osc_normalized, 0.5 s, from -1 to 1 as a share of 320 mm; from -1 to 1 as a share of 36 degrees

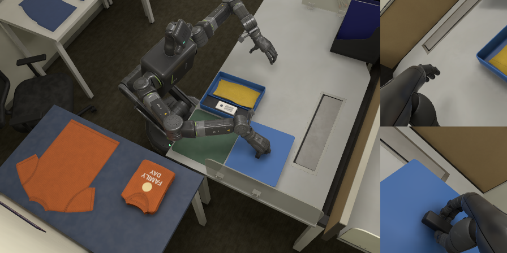R 737 -98 86, 0 0 -100, 97 24 0, 16, tips 16 33 123, 23 65 125, 6 65 124, -10 41 57, -22 41 52. L 429 372 127, 0 0 -100, -100 -1 0, 96, tips 15 25 115, 21 -118 116, 4 -119 117, -12 -119 114, -28 -116 93. Base. Camera 1050 -763 1561, -40 33 -86, 76 63 -11

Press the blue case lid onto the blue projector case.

[-0.226, 0.145, 0.026, 0.005, 0.003, 0.549, 0.98, -0.002, -0.007, 0.003, 0.001, 0.006, 0.003, 0.001, 0.008, 0.004, -0.003, 0.004, -0.005, -0.001, 0.003, -0.002, 0.000, 0.000, 0.000, 0.000, 0.000, 0.000, -1.00, 0.000, 0.000, 0.000, 0.000, 0.000, 0.000, 0.000, 0.000, 0.000, 0.000, 0.000, 0.000, 0.000, 0.000, 0.000, 0.000, 0.000, 0.000]
